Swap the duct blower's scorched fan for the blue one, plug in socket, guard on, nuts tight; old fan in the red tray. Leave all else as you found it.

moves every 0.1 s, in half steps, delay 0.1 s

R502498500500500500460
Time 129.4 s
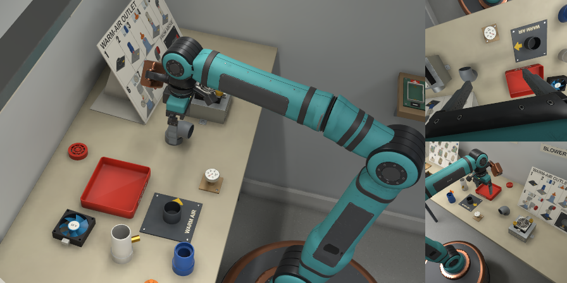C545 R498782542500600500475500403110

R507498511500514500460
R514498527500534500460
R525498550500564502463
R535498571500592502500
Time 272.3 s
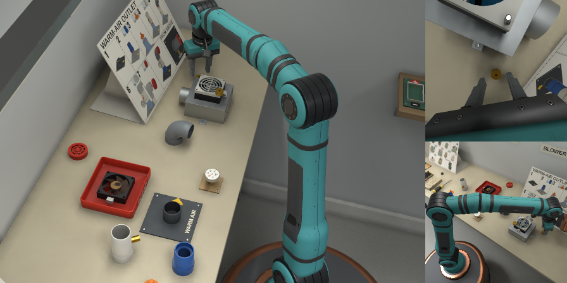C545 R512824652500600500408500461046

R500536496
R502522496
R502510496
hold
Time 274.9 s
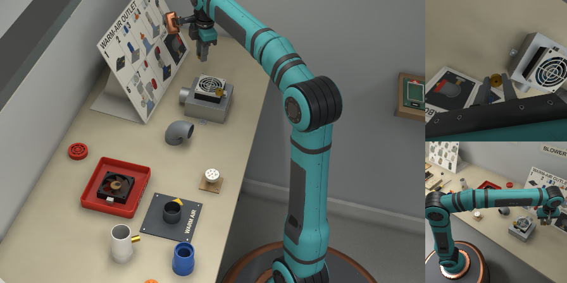C545 R512801646500600501564500423024

R505470452500382500500
R506482442498382500500
R506492436498382500500
R504500436498386500500
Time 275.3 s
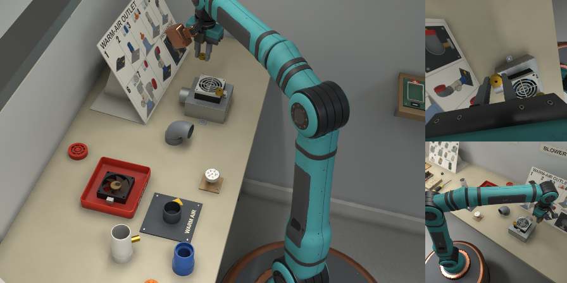C545 R513798638500600500597500474024

R504506440500398500500
R505516452500422500500
R504522466500450500500
R503518482500476500500
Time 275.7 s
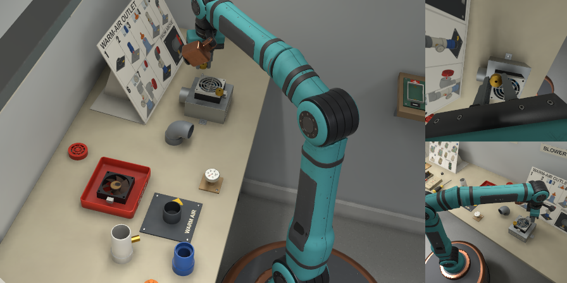C545 R514801630500600500597500526024

hold
R500498494500498500500
hold
hold
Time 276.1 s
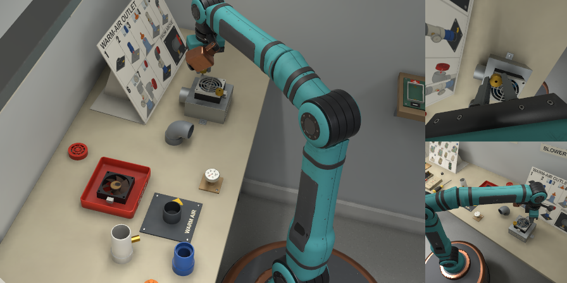C545 R514802629500600500596500529024

R502500498
R502504498
R502508498
R502510498
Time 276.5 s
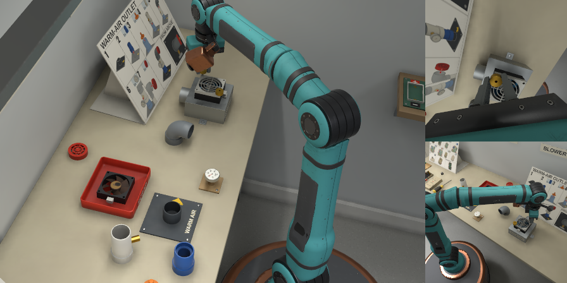C545 R514803629500600500596500529024

R502510498
R502508498500508500500
R500504498500546500500
R500500498500590500500
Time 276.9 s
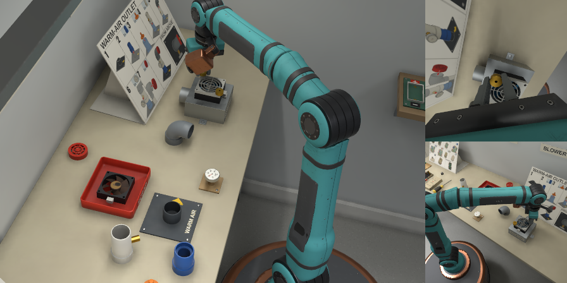C545 R514805629500600500599500516024

R500500498500624500500
R500500498500634500500
R500500498500638500500
R502500498500638500500
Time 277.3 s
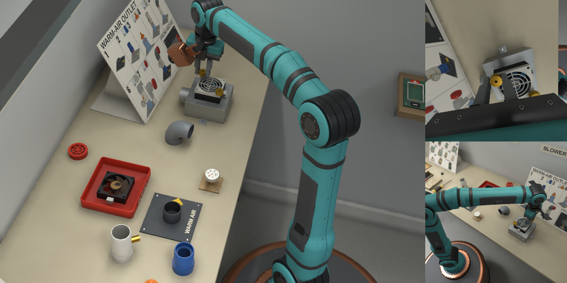C545 R514805629500600500580500441024

R502500498500638500500
R502500498500638500500
R502500498500638500500
R502500498500638500500
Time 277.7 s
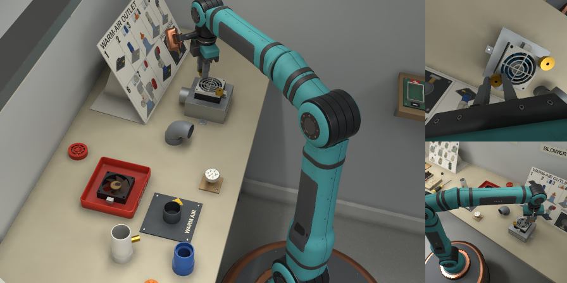C545 R514805629500600500511500401024

R502500498500638500500
R502500498500638500500
R502500498500638498500
R502500498500638498500
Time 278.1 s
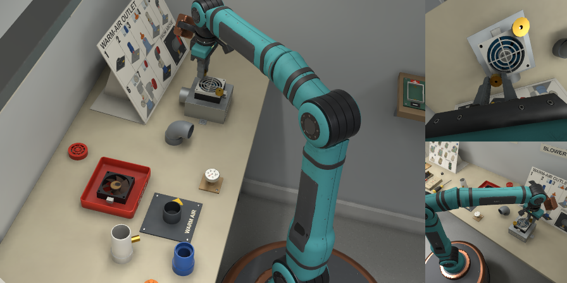C545 R514805629499600500443500418024

R502500498500638500500
R500500498500638500500
R500500498500638500500
R500500498500638500500
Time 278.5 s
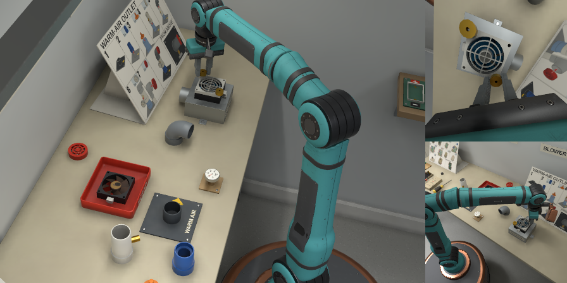C545 R514805629500600500401500487024

R502500498500638500500
R502500498500638500500
R502500498500640500500
R500500498500640500500
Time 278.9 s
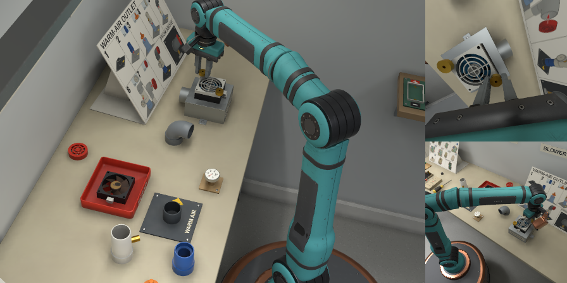C545 R514805629500600500423500564024

R500500498500638500500
R500500498500638500500
R500500498500638502500
R500500498500638502500
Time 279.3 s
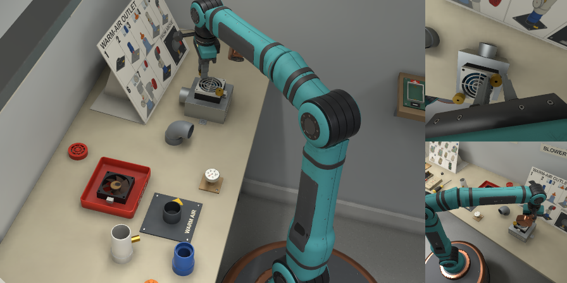C545 R514805629500600500506500600024

R500500498500636502500
R500500498500628502500
R500500498500590502500
hold
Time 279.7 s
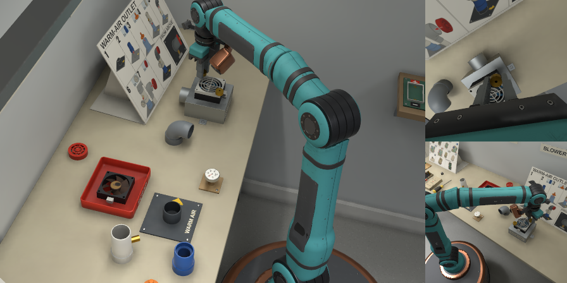C545 R514805629500600500565500576024

R500500498500514500500
hold
hold
hold
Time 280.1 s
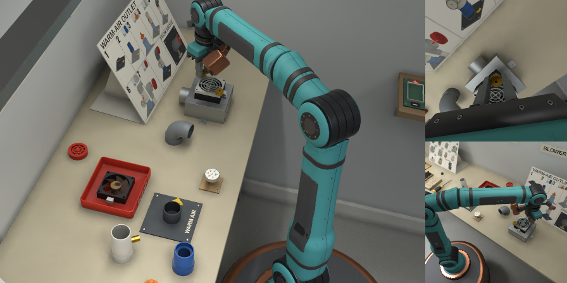C545 R514805629500600500569500572024

R502498498
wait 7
R502496498500492500510
R502498498500456500509
R500498498500416500500
R500500498500384500500
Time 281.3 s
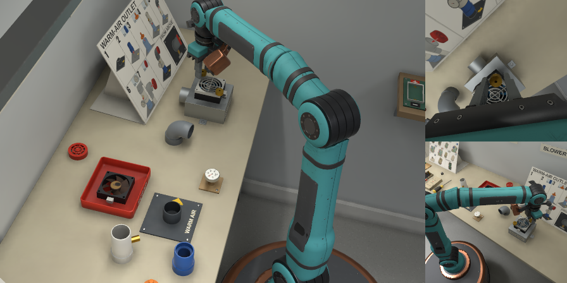C545 R514805629500600500559500581033

R500498498500372500500
R500498498500366500500
R502496496500366500500
R502496496500366500500
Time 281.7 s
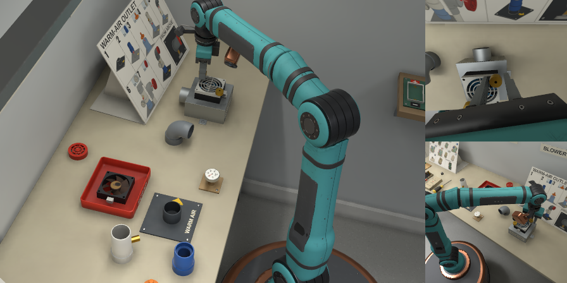C545 R514805629500600500487500599033

R502496496502366500500
R500496498502366502500
R500498498502366502500
R502498498500366500500
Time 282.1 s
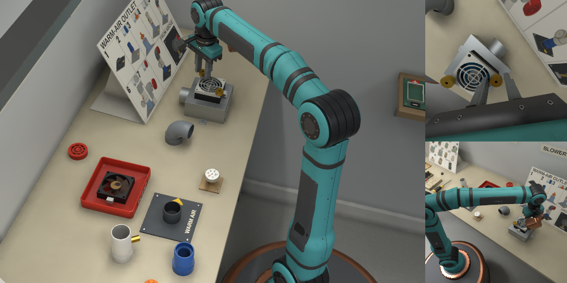C545 R514805629500600500419500559033

R502498498500366500500
R502496498500366500500
R500496498502366500500
R502496496502366500500
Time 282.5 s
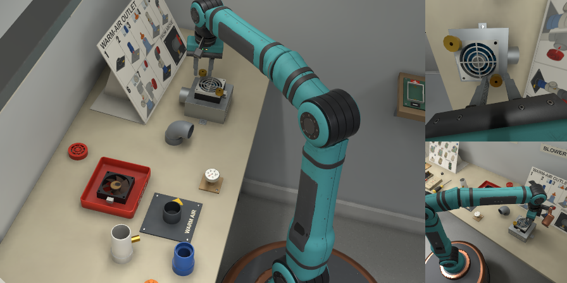C545 R514805629500600499402500482033

R500496496502366500500
R502496496500366500500
R502498498500366502500
R502498498500366502500
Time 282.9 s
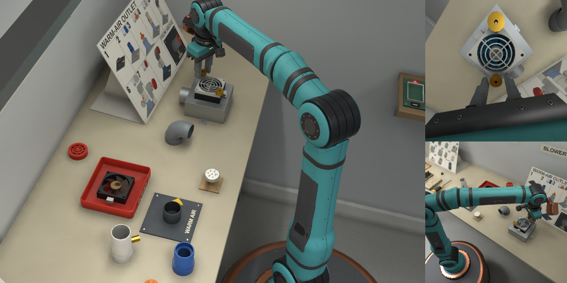C545 R514805629501600500445501417033

R502498498500366500500
R500496498500366500500
R500496498500366500500
R502496498500366500500
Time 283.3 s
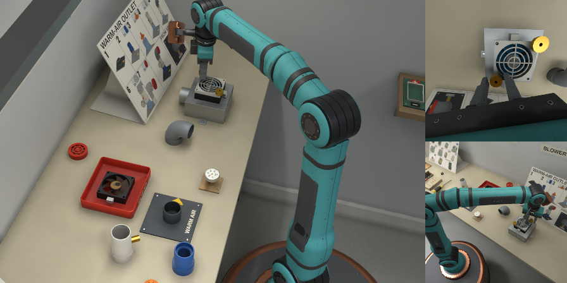C545 R514805629500600500522500403033

R502498498500366500500
R502498498500366500500
R500498498500366500500
R500496498500366500500
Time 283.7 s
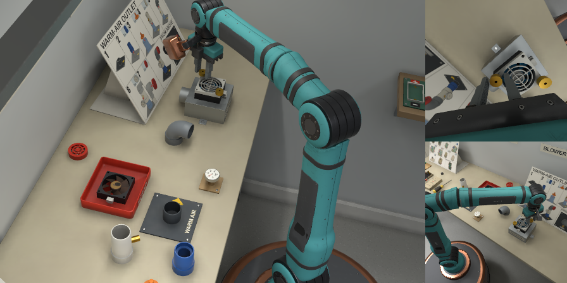C545 R514805629500600500586500449033

R502496496500368500500
R502496496500400498467
R502498498500482498500
R500498498500566500500
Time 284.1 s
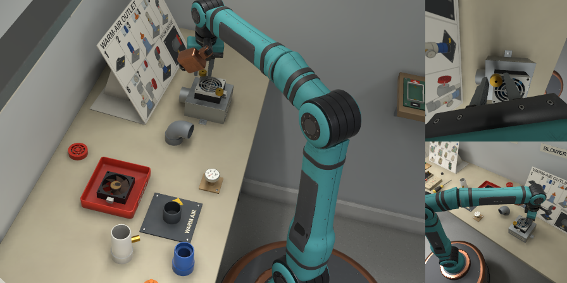C545 R514805629500600500599500516025

R500498498500618500500
R502498498500634500500
R502498498500634500500
R502498498500634500500
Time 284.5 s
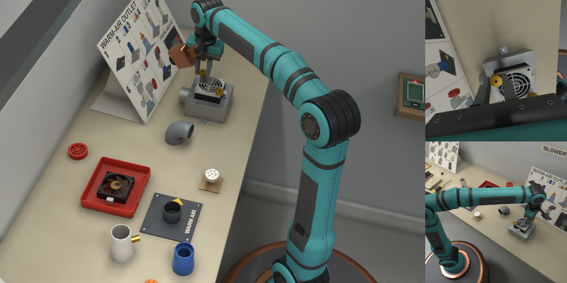C545 R514805629500600500584500445025

R502498498500634500500
R502498498500634502500
R502498498500634502500
R502498498500634500500
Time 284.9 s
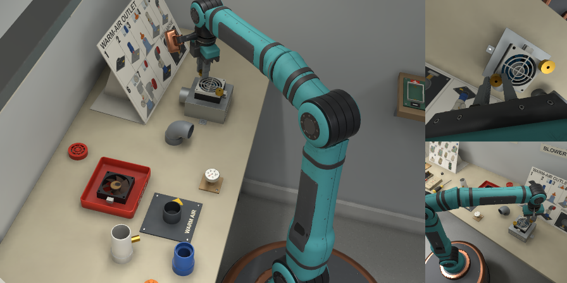C545 R514805629500600500528500404025

R502498498500634500500
R502498498500634500500
R502498498500634500500
R502498496500634500500
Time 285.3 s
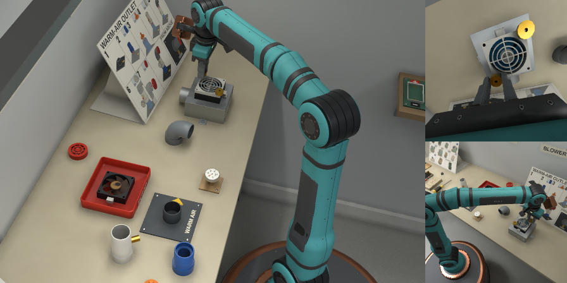C545 R514805629500600500450500413025

R502498496500634500500
R502498496500634500500
R502498496500634500500
R502498496500634500500
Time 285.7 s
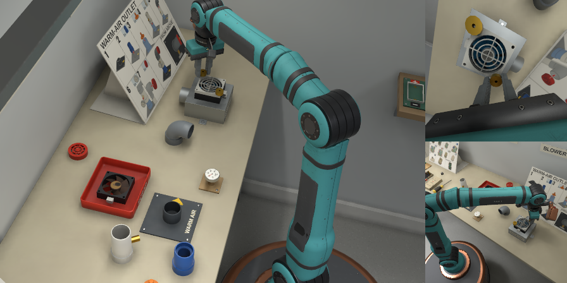C545 R514805629500600500401500486025

R502498496500634500500
R502498496500634500500
R500498496500634500500
R500498496500634500500
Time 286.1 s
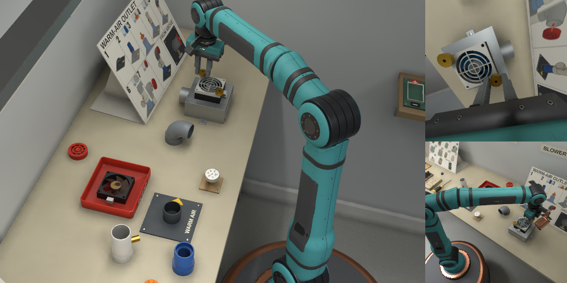C545 R514805629500600500416500554025

R500498496500634500500
R500498498500634500500
R500498498500634502500
R500498498500634502500
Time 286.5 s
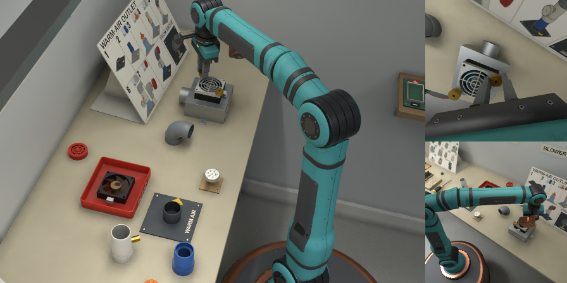C545 R514805629500600500490500600025

R500498498500634502500
R500498498500632500500
R500498498500570500500
R500498498500482500500
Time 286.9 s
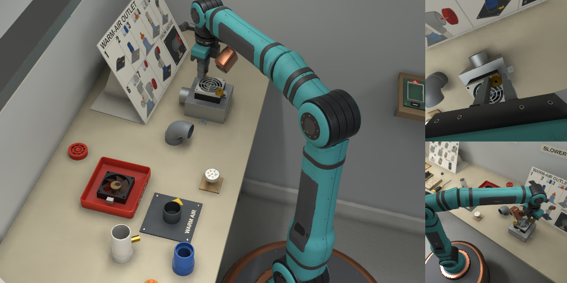C545 R514805629500600500556500583025

R500498498500406502510
R500498498500372500509
R502498498500364500500
R502496496500364500500
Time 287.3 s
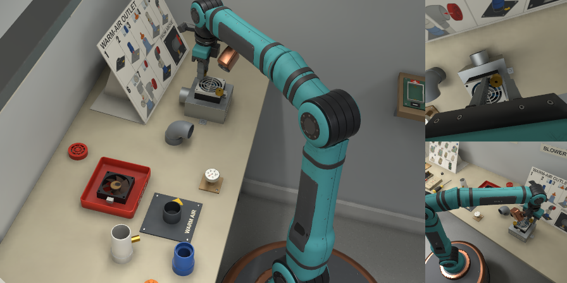C545 R514805629500600500511500599034

R502496496500366500500
R500496498502366500500
R500496498502366500500
R502496498502366500500
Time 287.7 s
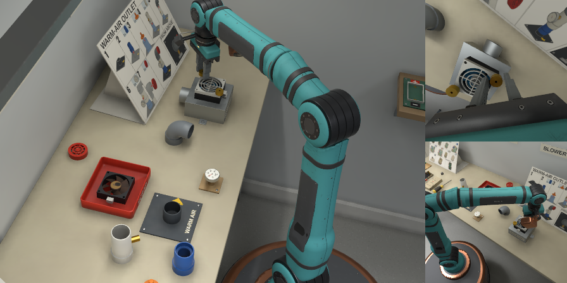C545 R514805629500600500436500576034

R502496496500366500500
R502498498500366500500
R500498498500366500500
R502498498500366502500
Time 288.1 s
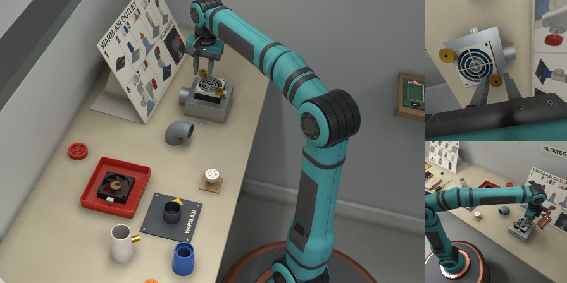C545 R514805629500600500400500506034

R502496496500366502500
R502496496500368502500
R500498498502368500500
R500498498502366500500
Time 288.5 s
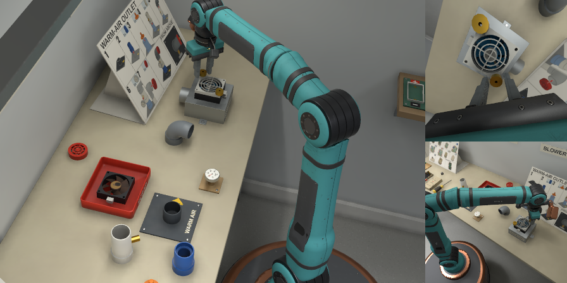C545 R514805629500600500426500432034

R502498498500366500500
R502496498500366500500
R502496498500366500500
R502496498500366502500
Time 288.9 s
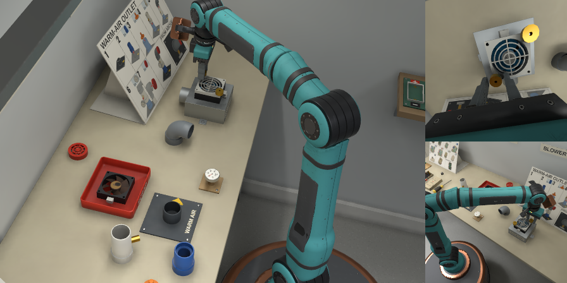C545 R514805629500600500498500400034

R502498498500366500500
R502498498500366500500
R500498498500366500500
R500496496498366500500
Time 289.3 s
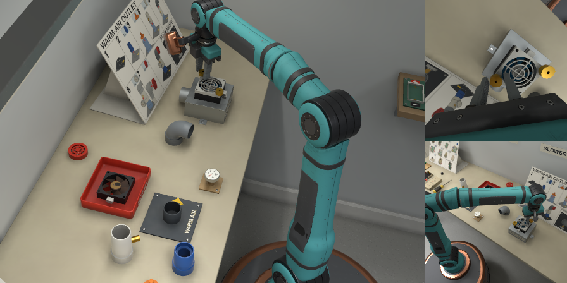C545 R514805629500600501571501430034

R502496498498366500500
R502498498500366500500
R502498498500376500500
R500498498500416500500
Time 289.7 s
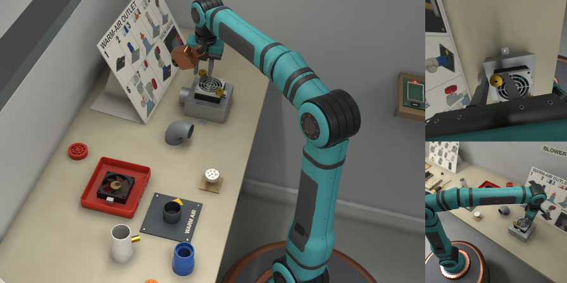C545 R514805629499600500599501512034

R500496498500458498500
hold
hold
hold
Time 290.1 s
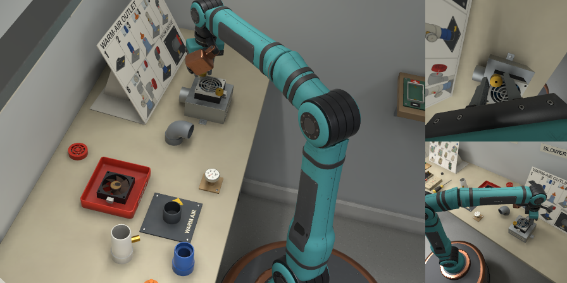C545 R514805629500600500595500530034

R502498496500546500467
R502498496500590502500
R502498498500626502500
R502498498500634500500
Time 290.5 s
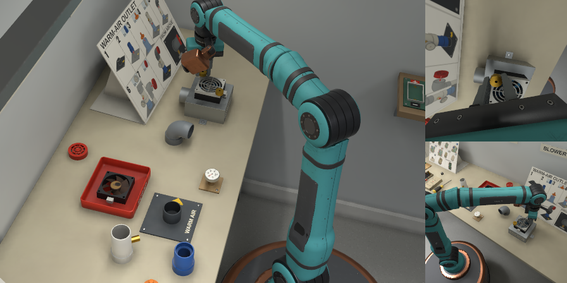C545 R514805629500600500600500500025

R502498498500636500500
R500498498500636500500
R500498498502634500500
R500498498502634500500
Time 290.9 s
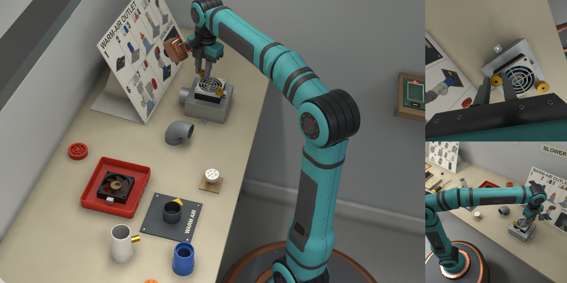C545 R514805629500600500568500427025

R500498498502634500500
R500498498500634500500
R502498498500634500500
R502498498502634500500
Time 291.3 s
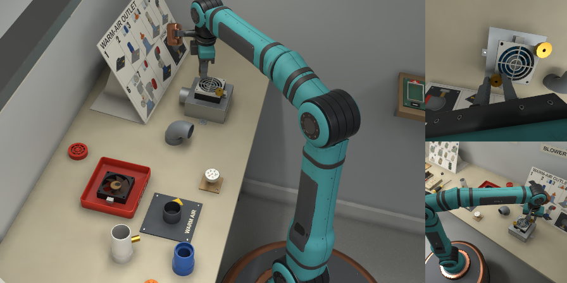C545 R514805629500600500494500400025

R502498498502634500500
R500498498500634500500
R500498498500634500500
R500498498500634500500
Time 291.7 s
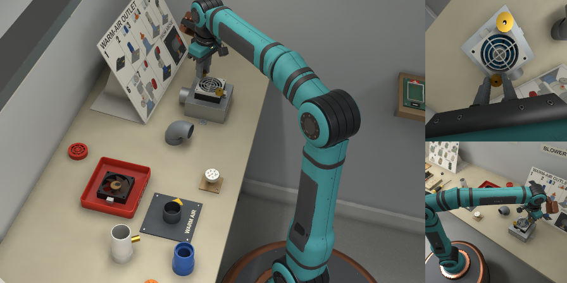C545 R514805629500600500424500435025

R500498498500634500500
R502498498500634500500
R502498498500634500500
R502498498500634500500
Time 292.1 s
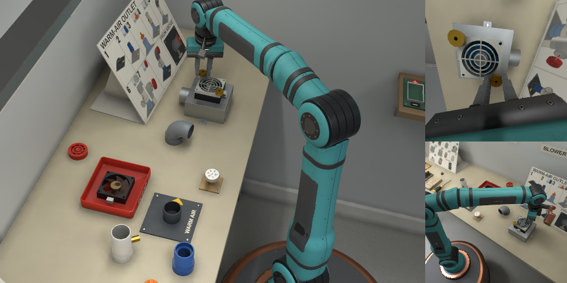C545 R514805629500600500402500520025

R502498498500634500500
R502498498500634500500
R502498498500634500500
R502498498500634500500
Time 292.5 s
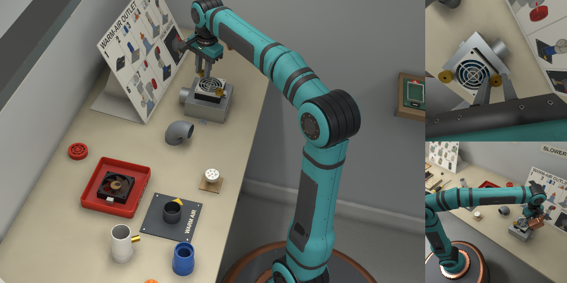C545 R514805629500600500439500579025

R502498498500634500500
R502498498500634500500
R502498498500634500500
R502498498500634500500
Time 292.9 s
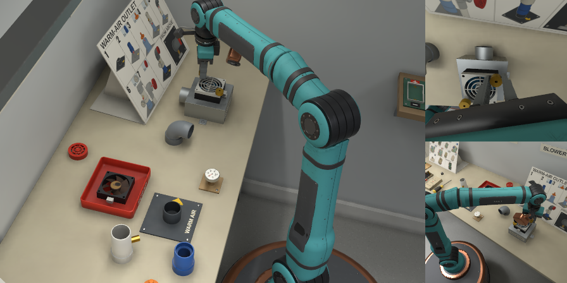C545 R514805629500600500515500599025

R502498498500592500500
R502498498500508500500
R502498498500426500510
R502498498500380500509
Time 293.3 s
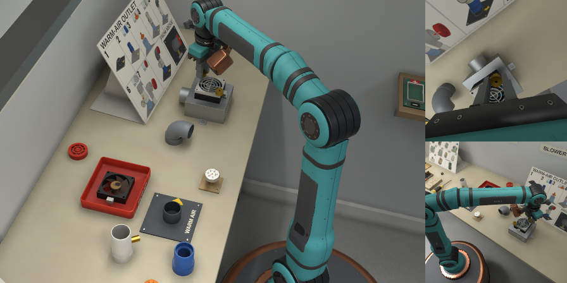C545 R514805629500600500552500585025

R502498496500368500500
R500496496500366500500
R500496496500366500500
R500496498502366500500
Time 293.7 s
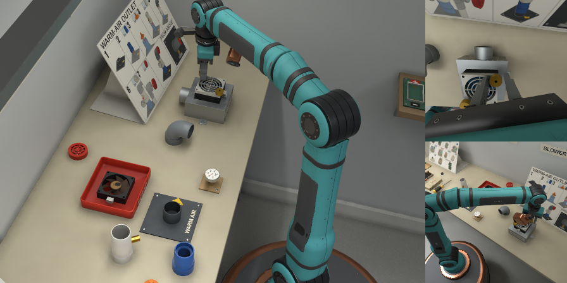C545 R514805629500600500477500597034

R500498498502366500500
R502498498502366500500
R502498498500366500500
R502496498500366500500
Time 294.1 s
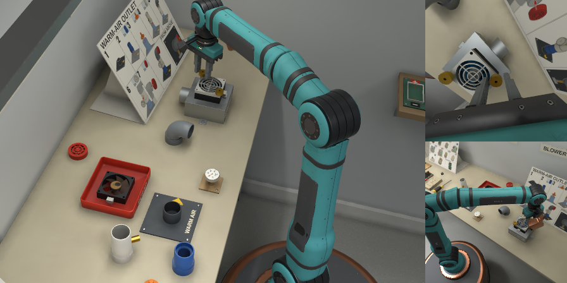C545 R514805629500600500414500551034

R500496498500366500500
R500496496502366500500
R502498496502366502500
R502498496500366502500
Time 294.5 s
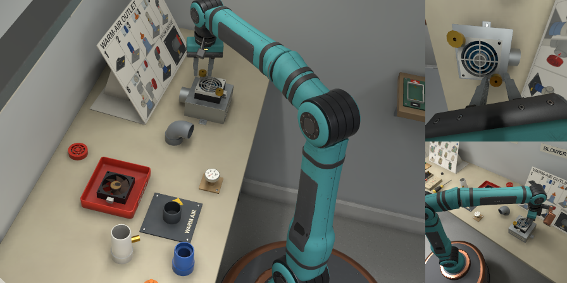C545 R514805629500600500407500463034

R502496498500366500500
R500496498500366500500
R500496498500366500500
R502498498500366502500
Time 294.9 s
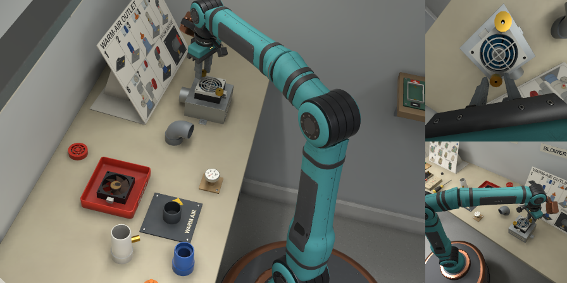C545 R514805629500600500463500407034

R502498498500366502500
R502498498500366500500
R502496498500366500500
R502498498500366500500
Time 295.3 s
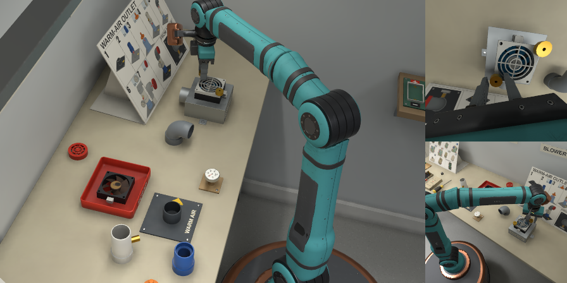C545 R514805629500600500532500405034

R502498498500366500500
R502498498500366500500
R500496498500366500500
R500496498500366500500
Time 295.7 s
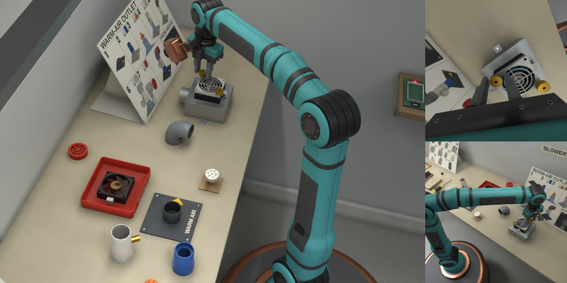C545 R514805629500600500591500458034

R500496498500372500466
R502498496500440500500
R502498496500526500500
R502498496500600500500
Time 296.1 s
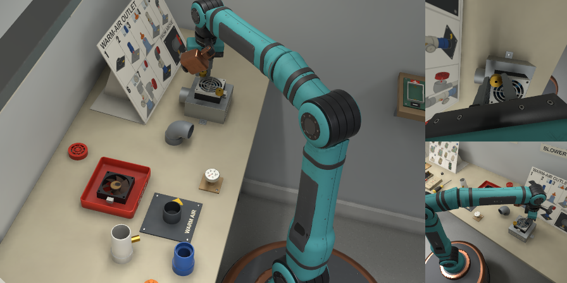C545 R514805629500600500599500511025

R502498496498628500500
R502498496498636500500
R500498496500638500500
R500498496500638500500
